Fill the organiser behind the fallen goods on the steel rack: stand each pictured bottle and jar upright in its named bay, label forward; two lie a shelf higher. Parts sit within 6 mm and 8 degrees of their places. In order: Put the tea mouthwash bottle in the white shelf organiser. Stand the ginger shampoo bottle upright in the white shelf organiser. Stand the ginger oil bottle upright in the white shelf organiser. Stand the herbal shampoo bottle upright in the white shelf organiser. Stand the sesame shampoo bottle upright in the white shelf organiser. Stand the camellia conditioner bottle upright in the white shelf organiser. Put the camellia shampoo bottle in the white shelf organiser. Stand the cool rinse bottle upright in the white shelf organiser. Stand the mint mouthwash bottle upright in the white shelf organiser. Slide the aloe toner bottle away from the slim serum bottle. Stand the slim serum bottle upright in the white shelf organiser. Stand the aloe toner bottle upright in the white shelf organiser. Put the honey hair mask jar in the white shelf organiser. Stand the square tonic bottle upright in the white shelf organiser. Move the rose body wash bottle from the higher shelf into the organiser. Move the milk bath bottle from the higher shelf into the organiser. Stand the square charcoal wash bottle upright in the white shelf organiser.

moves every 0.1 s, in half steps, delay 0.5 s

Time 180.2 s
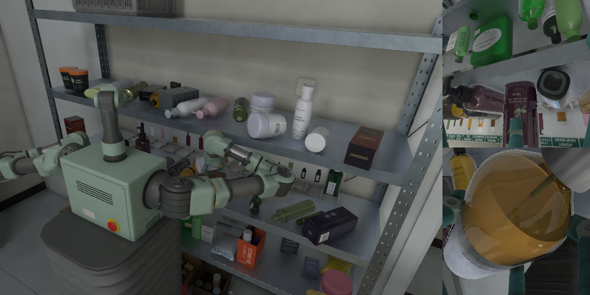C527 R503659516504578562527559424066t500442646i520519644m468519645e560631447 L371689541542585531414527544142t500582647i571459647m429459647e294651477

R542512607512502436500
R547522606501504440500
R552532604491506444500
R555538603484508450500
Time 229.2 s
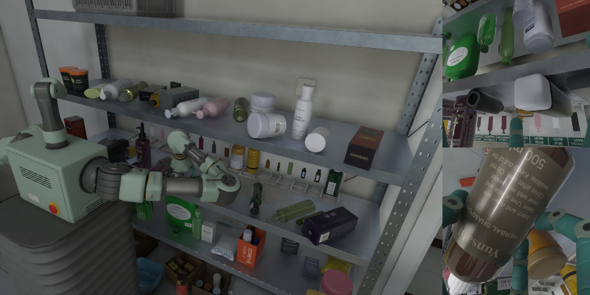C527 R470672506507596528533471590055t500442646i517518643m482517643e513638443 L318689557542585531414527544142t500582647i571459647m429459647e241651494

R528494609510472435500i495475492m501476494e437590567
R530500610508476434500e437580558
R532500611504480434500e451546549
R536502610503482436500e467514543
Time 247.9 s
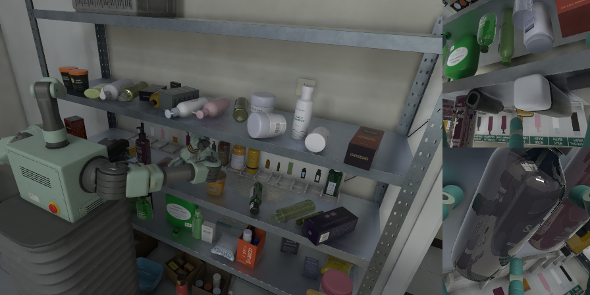C527 R456690563455586524422449537116t500434647i557533647m442533647e497641479 L318689557542585531414527544142t500582647i571459647m429459647e241651493

R495502496498504478500
R499502497500504485500
R499500497500502489500
hold
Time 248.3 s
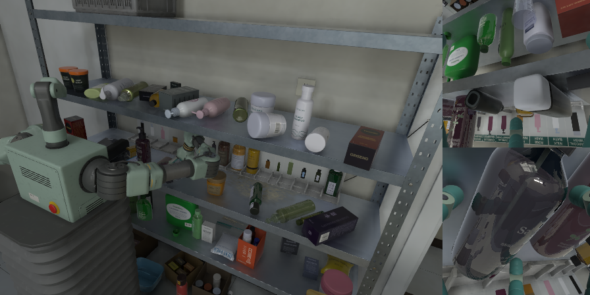C527 R455691563469592523417462540116t500434647i557533647m442533647e495638482 L318689557542585531414527544142t500582647i571459647m429459647e241651493

hold
hold
Rt500509500i494496500m506497500
Rt500513500i491494500m510495500
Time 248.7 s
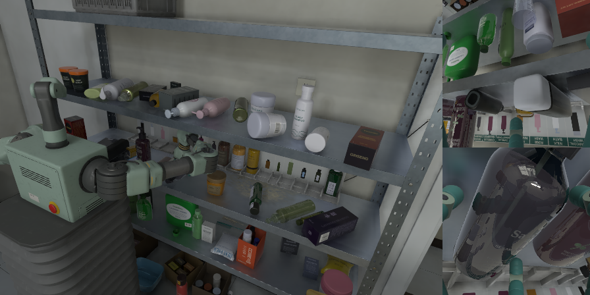C527 R455692563481595523414473542116t500434647i557533647m442533647e494635484 L318689557542585531414527544142t500582647i571459647m429459647e241651493

Ri491494500m509495500
Ri491495500m509495500
Rt500492500i496498500m510494500
Rt500493500i500500499m500499500
Rt500509500i486491499m512492499
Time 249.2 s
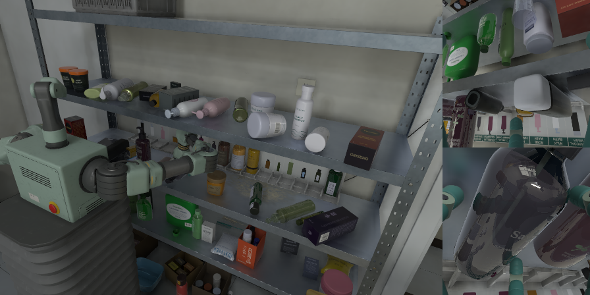C527 R455692563482596523413474542113t500436647i556532647m443532647e494634485 L318689557542585531414527544142t500582647i571459647m429459647e241651493

Rt500526498i469482493m529483493
Rt500536494i459476485m540476485
Rt500534493i468479487m533478486
Rt500546487i473476485m528475485
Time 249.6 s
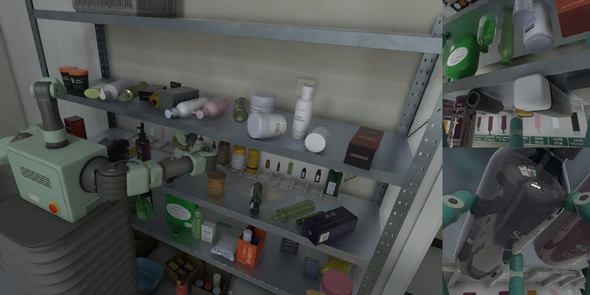C527 R455692563482596523413474542093t500443647i547527647m454527647e494634485 L318689557542585531414527544142t500582647i571459647m429459647e241651493

Rt500547486i481476488m518475489
Rt500542489i482474488m516473489
Rm515472489
Ri483473488m515471489
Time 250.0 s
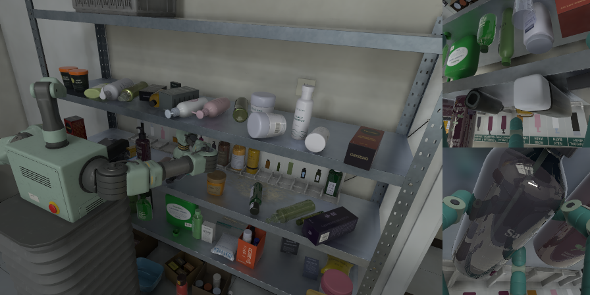C527 R455692563483596523413474542065t500444647i525521644m475522644e494634485 L318689557542585531414527544142t500582647i571459647m429459647e241651493

Rm514471489
Ri484473488m513471489
Ri485473488m512471489
R502496496i486473489m511470490
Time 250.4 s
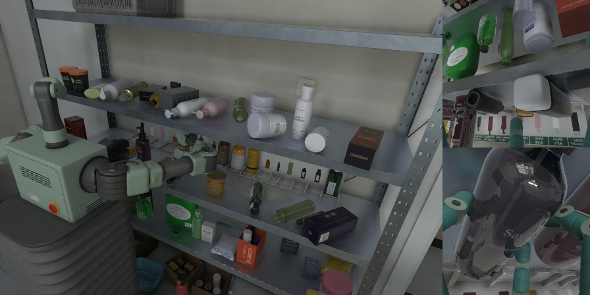C527 R455692563483596523413474542062t500445647i524521644m478522643e494634485 L318689557542585531414527544142t500582647i571459647m429459647e241651493

hold
Ri488473489m510470490
Ri489473490m509470490
Rm508470490
Ri490473490m507470490
hold
R502492496i491472490m506471491
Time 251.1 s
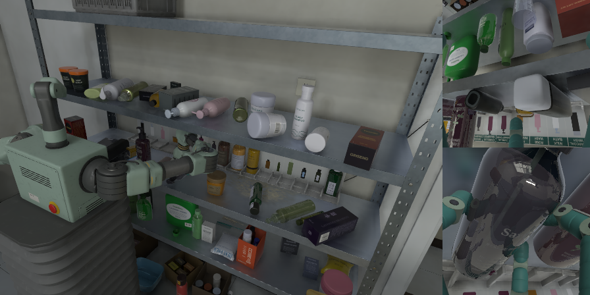C527 R455692563483596523413474542062t500443646i524519644m477520643e494634485 L318689557542585531414527544142t500582647i571459647m429459647e241651493

R502490496
R504486495499496502500
R507482494501492503500
R510480491505486504500
R512480488506484502500
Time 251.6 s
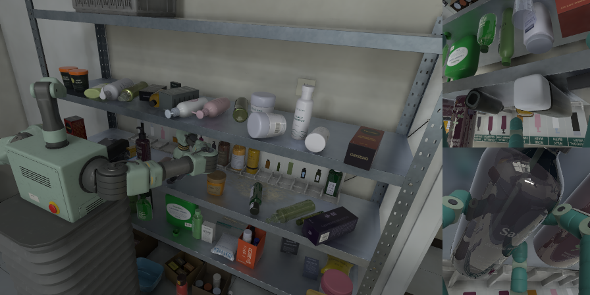C527 R455692563482596523413474542062t500442646i524518644m477518643e494634484 L318689557542585531414527544142t500582647i571459647m429459647e241651493

R514484486506482502500
R515482489506482500500
R512484492504484500500
R508486492
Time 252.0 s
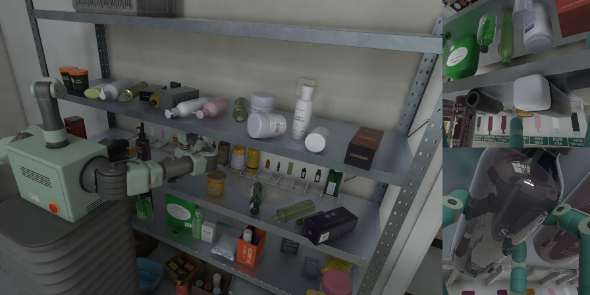C527 R456690563481595523412473539062t500442646i524517644m476518644e494634484 L318689558542585531414527544142t500582647i571459647m429459647e241651493

R504490495500494500500
R502492496i493472490m507472491
hold
hold
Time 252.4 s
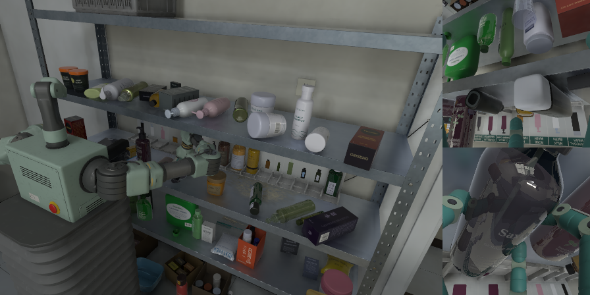C527 R458688561477594524409470528062t500441646i524517644m476518644e496635481 L318689557542585531414527544142t500582647i571459647m429459647e241651493

hold
hold
R504492495503494497500
R509490495507486494500e503494497
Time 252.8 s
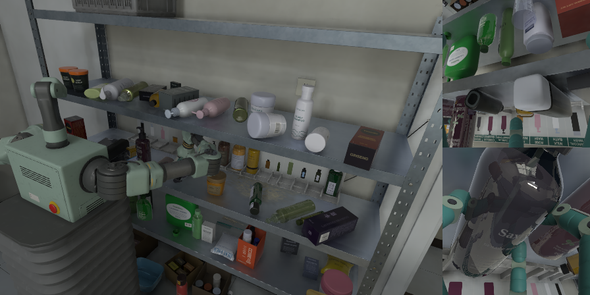C527 R458687561476594523408470525062t500441646i524517644m476518644e497634481 L318689558542585531414527544142t500582647i571459647m429459647e241651493

R519486497512472486500
R524482499517458479500
R528480501519448471500
R526484500518444462500
R520494498517446455500
R511500494515450448500
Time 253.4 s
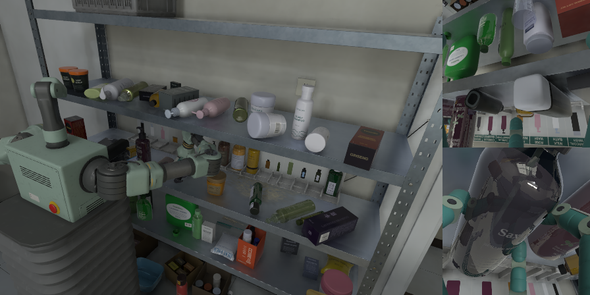C527 R459687561476594524407471521062t500441646i524517644m476518644e497634480 L318689558542585531414527544142t500582647i571459647m429459647e241651493

R501508483511454444500
R488512471509458443500
R475514451505462448500
R467510430501464455500
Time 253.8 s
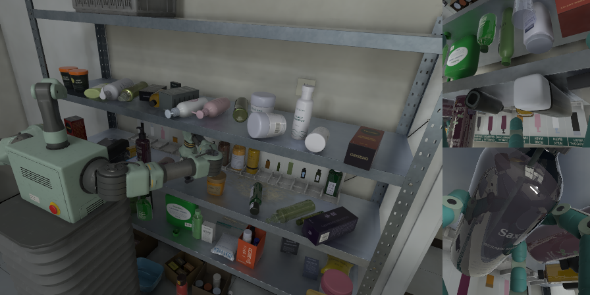C527 R464685562484595528401486491062t500441646i524517644m476518644e498634479 L318689558542585531414527544142t500582647i571459647m429459647e241651494

R468502406499466467500
R473490389494468478500
R485478379488470488500
R496470375483472495500
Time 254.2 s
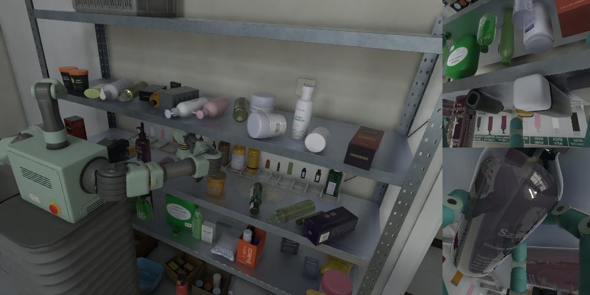C527 R465688559509594534412524459062t500441646i524517644m476518644e498633480 L318689558542585531414527544142t500582647i571459647m429459647e241651493

R510464376480474500500
R519460378478474506500
R527456379475474507500
R532454381475474509500
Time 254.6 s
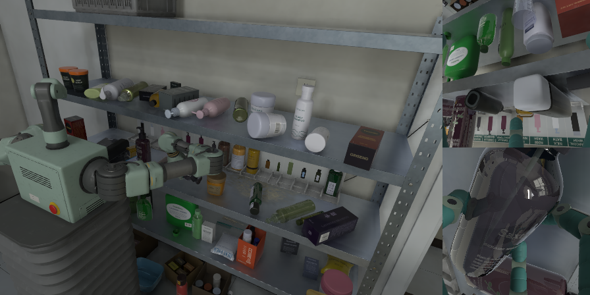C527 R460689545520591536427538443062t500441646i524517644m476518644e500631477 L318689558542585531414527544142t500582647i571459647m429459647e241651494

R537452381476474510500
R539452382478474510500i493473491
R539454382478474510500
R540456384478474510500
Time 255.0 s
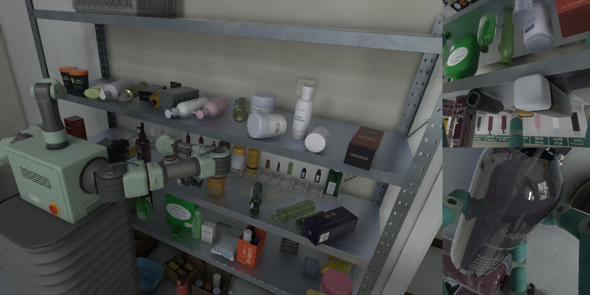C527 R460684524516594529439532428062t500441646i524517644m476518644e507625464 L318689557542585531414527544142t500582647i571459647m429459647e241651494

R537458390480474511500
R535462400483476510500
R525470424488482508500
R515478448491488505500
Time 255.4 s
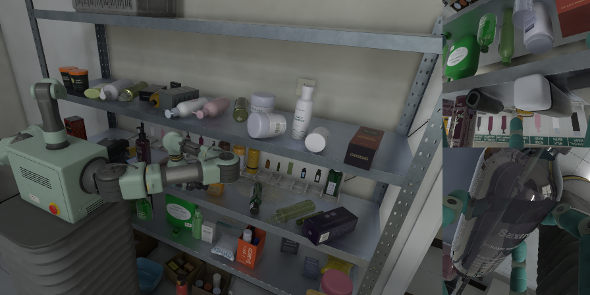C527 R466677502507598517451518415062t500441646i524517644m476518644e513619444 L318689557542585531414527544142t500582647i571459647m429459647e241651494

R506486474
hold
R499494497499500502500
hold
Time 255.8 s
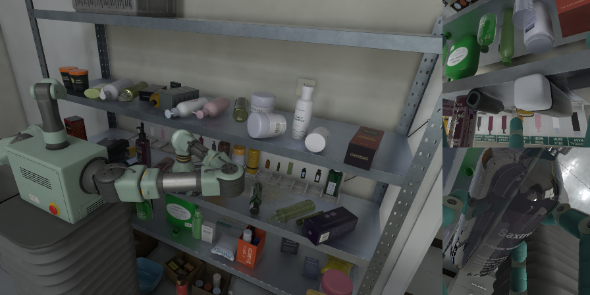C527 R473670482499600505464505407062t500441646i524517644m476518644e515618423 L318689557542585531414527544142t500582647i571459647m429459647e241651494

hold
B501501500
B504509500
B510522499
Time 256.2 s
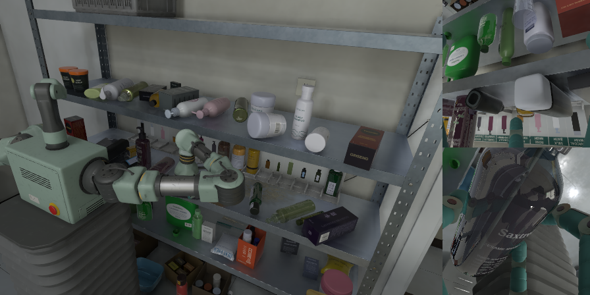C527 R475668476497600501469500405062t500441646i524517644m476518644e514618417 L318689557542585531414527544142t500582647i571459647m429459647e241651494

B516534498
B519537498
R488492512501498498500 B516531499
B508517500
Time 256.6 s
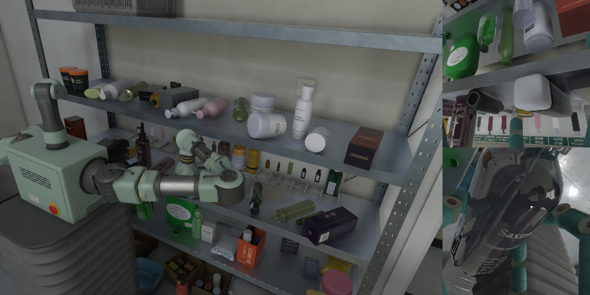C527 R475668476496600501469500405062t500441646i524517644m476518644e514618418 L318689557542585531414526544142t500582647i571459647m429459647e240651495

hold
hold
hold
hold
